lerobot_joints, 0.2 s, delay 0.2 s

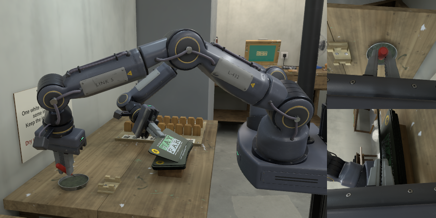R joints -25 76 -17 60 57 97 120, 433 138 84, -69 65 -31, 40 -1 -92, 2. L joints 13 56 -23 44 17 76 59, 627 400 72, 9 -26 -96, 100 -1 10, 12. Torso joints 471. Base. Camera 227 1068 415, 20 -95 -24, -98 -20 -1
{"right_j1.pos": -25.2, "right_j2.pos": 75.7, "right_j3.pos": -17.1, "right_j4.pos": 60.1, "right_j5.pos": 57.4, "right_j6.pos": 97.1, "right_j7.pos": 120.1, "right_grip.pos": 2, "left_j1.pos": 13.4, "left_j2.pos": 56.0, "left_j3.pos": -23.0, "left_j4.pos": 43.8, "left_j5.pos": 17.3, "left_j6.pos": 75.5, "left_j7.pos": 58.9, "left_grip.pos": 10, "t1.pos": 470.5, "forward.pos": 0.0, "left.pos": 0.0, "turn_left.pos": 0.0}

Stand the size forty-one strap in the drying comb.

{"right_j1.pos": -28.8, "right_j2.pos": 64.9, "right_j3.pos": -21.8, "right_j4.pos": 69.0, "right_j5.pos": 54.5, "right_j6.pos": 93.2, "right_j7.pos": 112.7, "right_grip.pos": 0, "left_j1.pos": 13.1, "left_j2.pos": 55.6, "left_j3.pos": -23.1, "left_j4.pos": 44.2, "left_j5.pos": 17.2, "left_j6.pos": 75.5, "left_j7.pos": 59.1, "left_grip.pos": 0, "t1.pos": 469.9, "forward.pos": 0.0, "left.pos": 0.0, "turn_left.pos": 0.0}
